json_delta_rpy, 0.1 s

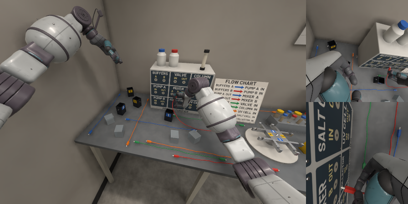R 894 -201 948, 68 62 -38, -23 -31 -92, 0, tips 24 44 133, 28 62 135, 9 54 88. L 889 141 1230, -54 -57 -61, -80 12 59, 6, tips 24 -39 133, 26 -77 135, 8 -54 93. Base. Camera 222 -6 1413, 81 -6 -58, -7 -100 0

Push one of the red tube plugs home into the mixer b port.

{"right": {"position": {"x": 1.6, "y": -4.2, "z": 0.1}}}
